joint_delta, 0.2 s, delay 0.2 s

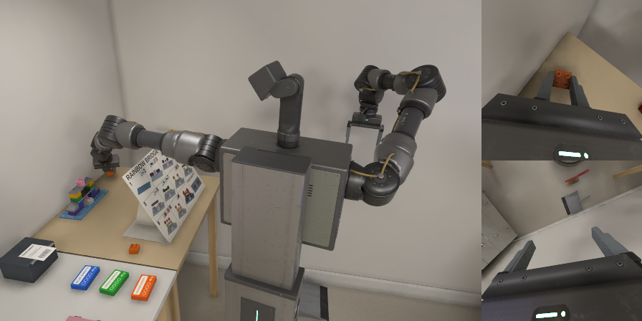R joints 130 18 -122 87 -74 38 153, 563 -204 277, 0 0 -100, 0 100 0, 110. L joints 32 97 -79 58 -12 19 -67, 305 930 35, 48 34 -81, 57 -82 0, 30. Torso joints 670. Base. Camera -829 -187 833, 84 32 -45, 36 -93 1

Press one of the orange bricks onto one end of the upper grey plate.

R501500500500500500500500 L538623410593574579464470
